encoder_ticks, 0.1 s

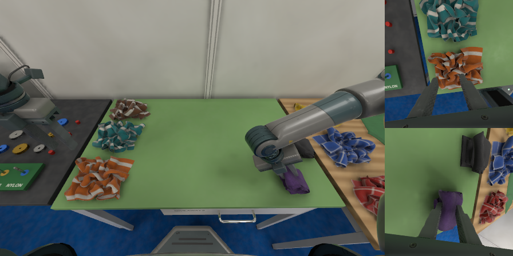R joints 98 40 -126 142 -100 106 -74, 365 -365 849, -4 -66 -75, -4 -75 66, 32. L joints 111 80 -94 134 104 -100 55, 390 408 999, 1 1 -100, 1 -100 -1, 50. Torso joints 644. Base. Head 0 48. Camera 133 1 1367, 67 0 -75, 0 -100 0
3168,2507,612,3658,913,3256,1206,32,3313,2963,978,3571,3227,914,2674,50,644,0,0,2048,2049,2594

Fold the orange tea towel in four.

3179,2498,626,3656,936,3236,1208,32,3313,2963,978,3571,3227,914,2674,50,644,0,0,2048,2049,2594
